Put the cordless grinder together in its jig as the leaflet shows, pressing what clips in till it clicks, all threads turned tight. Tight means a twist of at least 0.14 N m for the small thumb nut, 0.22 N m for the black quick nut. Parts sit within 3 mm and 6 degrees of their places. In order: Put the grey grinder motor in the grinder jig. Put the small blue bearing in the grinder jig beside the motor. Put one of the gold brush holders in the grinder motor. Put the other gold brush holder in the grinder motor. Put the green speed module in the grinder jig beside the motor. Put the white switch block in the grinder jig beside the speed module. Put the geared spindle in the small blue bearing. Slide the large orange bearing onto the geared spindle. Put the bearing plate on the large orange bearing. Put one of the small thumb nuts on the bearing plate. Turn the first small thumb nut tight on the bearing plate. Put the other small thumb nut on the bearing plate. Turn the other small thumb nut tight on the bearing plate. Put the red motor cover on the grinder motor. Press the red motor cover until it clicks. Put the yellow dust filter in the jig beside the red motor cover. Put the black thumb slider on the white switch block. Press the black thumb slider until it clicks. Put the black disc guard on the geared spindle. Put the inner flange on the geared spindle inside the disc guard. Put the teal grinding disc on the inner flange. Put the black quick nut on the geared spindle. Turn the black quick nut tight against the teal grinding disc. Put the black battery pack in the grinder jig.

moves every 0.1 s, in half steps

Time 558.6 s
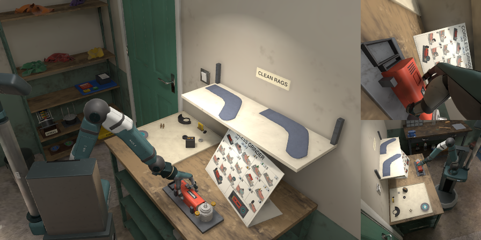C532 R501770507529588463581498558046t515505624i515588626m506543574e412652503

R500502500
hold
Rt500505500i500497500
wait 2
Rt500504500i500497500
Rt500504500
Ri500497500
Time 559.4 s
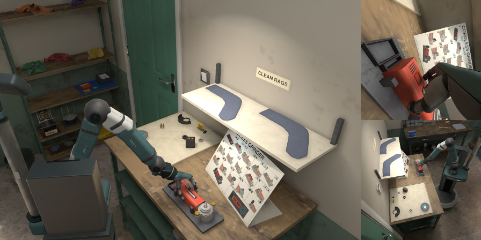C532 R501771507529588463581498558038t515511624i515584626m506543574e412653503

Rt500499500i500497500
Rt500498500i500497500
Ri500496500
Ri500496500
Rt500505500
Rt501512499i501490498m500500498
Rt501519498i502483497m500500497
Rt501519498i502482497m500500497
Rt501520497i502480497m500500497
Rm500500497
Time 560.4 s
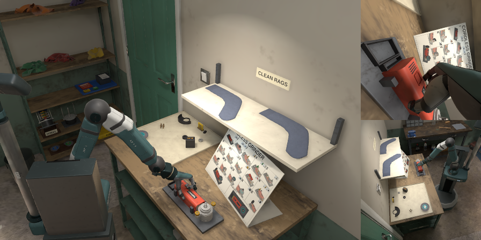C532 R501771507529588463581498558034t515512624i515580625m506543571e412653503

Rm500500497
R499498502m500500497
R499496502
Rm500500497
R500494500
Rm500500497
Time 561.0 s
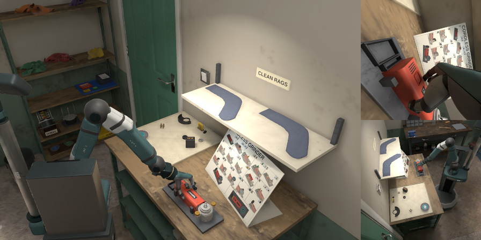C532 R501771507529588463581498558034t515513624i515580625m506544565e412652503

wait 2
R499496502m500501499
R499498502
hold
Rt500515498i501486498
R500500500t500505500i500495500
Rt500499500i500501500
Rt500497500i500503500
Rt500495500i500505500
Rt500495500i500507500m500499505
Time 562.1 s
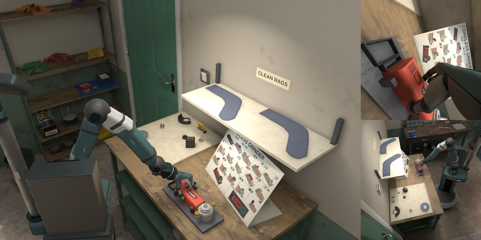C532 R502771507529588463581498558040t515509624i515582626m506544563e412653503

Rt500497500i500505500m500498507
Rt500499500i500502500m500498508
Rt500501500m500500506
R499494502m500501504
R499488502m500501503
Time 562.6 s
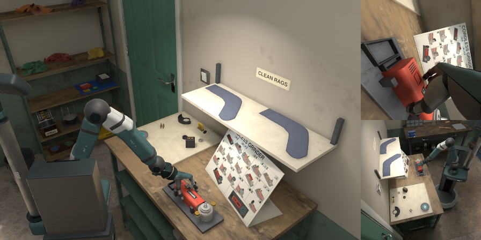C532 R501771507529588463581498558044t515506624i515587626m506543572e412652503

R500478500
R498472499
R500476500
R500484500
hold
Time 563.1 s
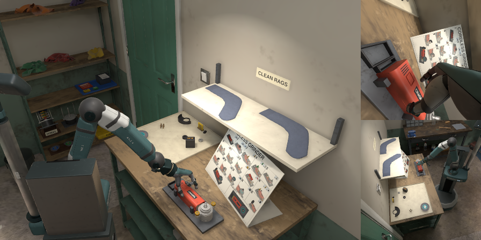C532 R501765508529588463581498558044t515507624i515587626m506543574e408651503

R500496500
hold
hold
R500494500
R501484503500500500500t500505500i500495500
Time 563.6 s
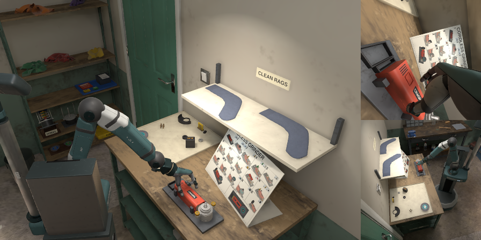C532 R501764508529588463581498558044t515507624i515587626m506543574e407650503

R496472518503498499500t500512500i500489500
R491466539507498500500i500489500
R483474567512498503500t500510500i500489500
R478488590517496503500t500509500i500487500
R475500602518494504500t500509500i500494500
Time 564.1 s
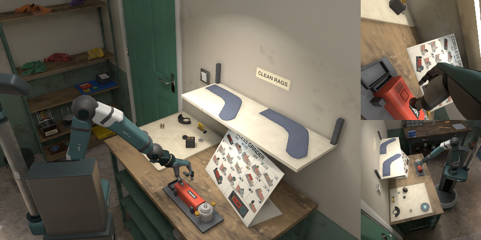C532 R499758520529591471580494559022t515520624i515572626m506543574e401649505

R475504607518494504500t500509500i500493500
R474506608519494507500t500503499i500494498
R473506610519494507500t500503500i500497500
R472506612519494507500t500504499i501494499
R472504612519494507500t501511497i502489497m500500497
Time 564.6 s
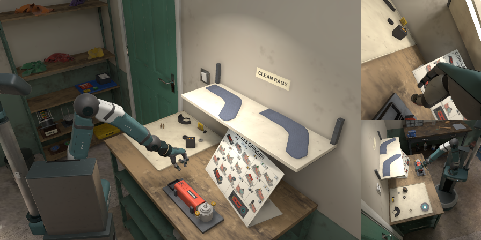C532 R493760544526595485578489562011t515528624i515564625m506543574e401649510

R474504613518496509500t500502499i500497499m500501500
R475506611519496511500t500497501i499505501m500500501
R475506611517496510500
R474506608517498510500
R474504601515498509500
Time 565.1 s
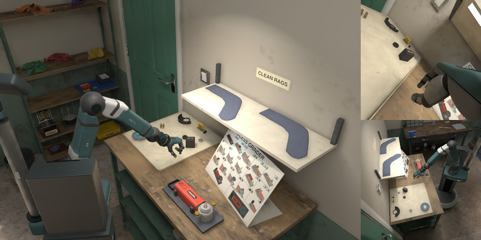C532 R487761574517598502577485562010t515529624i515564625m506543575e405652517

R477504589514498508500
R483502562510498506500
R490502536
R493500515503500502500
R497500505
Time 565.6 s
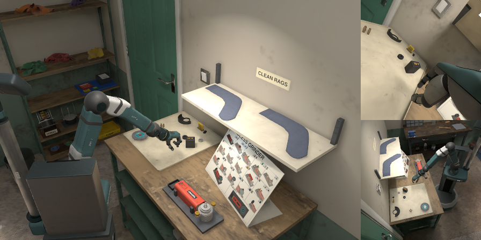C532 R483762588512599509577484562010t515528624i515564625m506543575e407653522

hold
hold
B500500503
B500500512
B500500527
R497500501 B500500543
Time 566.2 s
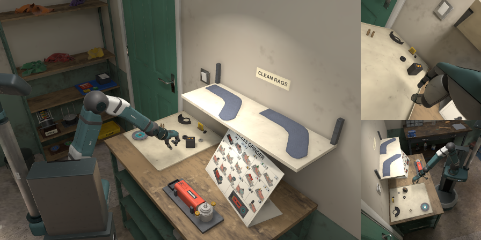C532 R480762591512599510575484564010t515528624i515564625m506543575e406653523

B500500555
B500500565
R500500500 B500500572
B500500578
R499500502 B500500579
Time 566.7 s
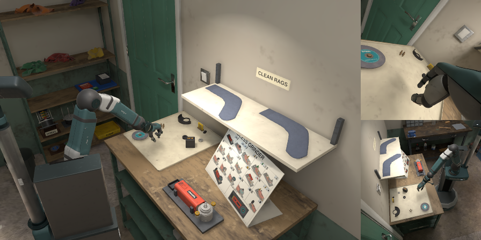C532 R452762611509599513558484580010t515528624i515564625m506543575e396653528

B500500578
B500500573
B500500566
B500500556
B500500544
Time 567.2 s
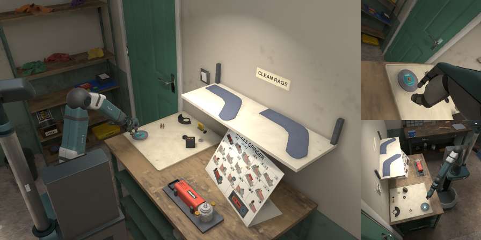C532 R419762625506599515537484592010t515528624i515564625m506543575e386653530

R501500498 B500500530
B500500515
R503500499 B505500504
B516500499
B531500499
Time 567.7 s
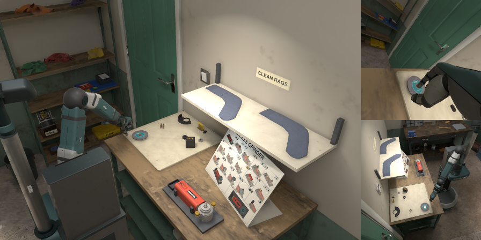C532 R411762628505599515532484594010t515528624i515564625m506543575e382653532

B544500500
B555500501
B561500501
B564500501
B562500501
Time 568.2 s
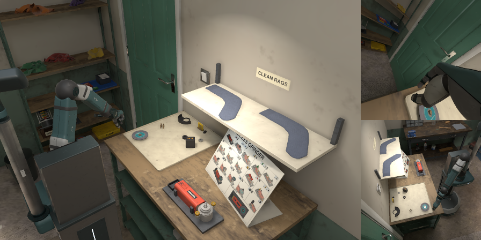C532 R394762651505599515531484594010t515528624i515564625m506543575e365653554

B558500501
B549500500
B538500500
B524500500
B509500499
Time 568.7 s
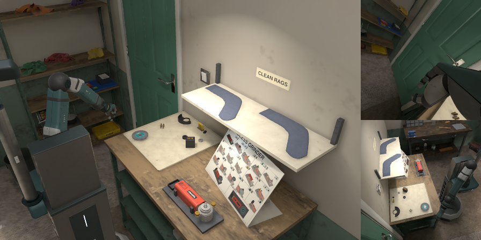C532 R380762669505599515531484594010t515528624i515564625m506543575e352653573

B501500494
B498500485
B500500475
R499500502 B500500465
R503500499500500500500 B500500456
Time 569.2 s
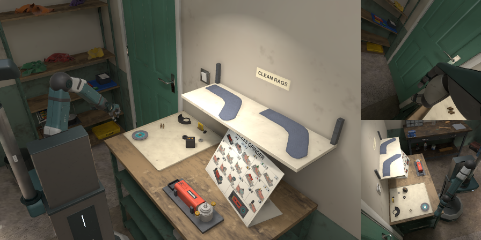C532 R388762667506599514537484592010t515528624i515564625m506543575e354653573

B500500447
B500500439
B500500433
B500500427
R501498498 B500500422
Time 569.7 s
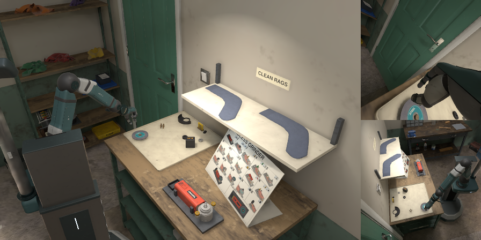C532 R414762657509599513554484583010t515528624i515564625m506543575e364653570

B500500417
R503500499 B500500416
B500500414
B500500413
B500500412
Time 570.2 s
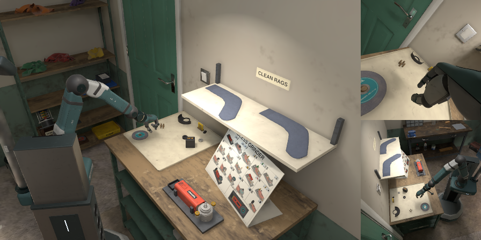C532 R453762629513599509578484561010t515528624i515564625m506543575e376653564

B500500415
B500500419
B500500422
B500500427
B500500433
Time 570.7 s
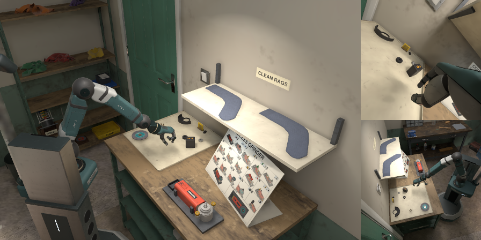C532 R477762596515599506592484537010t515528624i515564625m506543575e385653555

B500500441
R499500502 B500500448
B500500457
B500500465
B500500476
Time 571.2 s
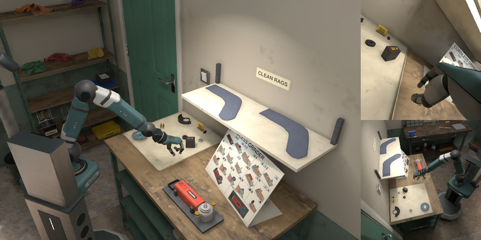C532 R487762573515599503597484520010t515528624i515564625m506543575e389653549

B500500485
R499500502
hold
hold
hold
